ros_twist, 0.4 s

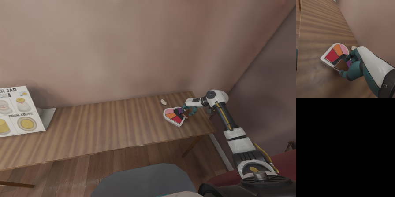R 457 -346 67, -2 11 -99, 64 77 8, 19, tips 15 23 125, 15 70 126, 6 44 66, -10 41 59, -22 41 54. Base. Camera 76 -19 691, 66 -11 -74, -17 -99 0

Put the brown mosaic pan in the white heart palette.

twist: {linear: {x: 0.015, y: 0.030, z: -0.034}, angular: {x: 0.05, y: 0.04, z: -0.25}}
gripper: {position: 0.004}
thumb: {thumb_x: 0.000, thumb_y: 0.000, thumb_z: 0.000}
index: {index_x: 0.000, index_y: 0.000, index_z: 0.000}
middle: {middle_x: 0.000, middle_y: 0.000, middle_z: 0.000}
ring: {ring_x: 0.000, ring_y: 0.000, ring_z: 0.000}
little: {little_x: 0.000, little_y: 0.000, little_z: 0.000}
cmd_vel: {linear: {x: 0.000, y: 0.000}, angular: {z: 0.000}}
